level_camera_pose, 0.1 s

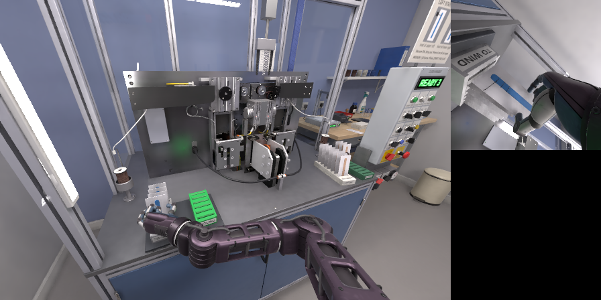R -202 360 353, -36 1 93, -93 0 -36, 30, tips 13 10 94, 13 69 94, 5 37 54, -8 33 49, -18 34 44. Base. Head -20 26. Camera 497, 0 44 90, 100 0 0
R450590338464501593407500464030t500500500i500500500m500500500r500500500l500500500 B500500500 E500500

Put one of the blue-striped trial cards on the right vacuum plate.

R452579339464501593407500464016t500504500i501497500m500501499r500501499l500501499
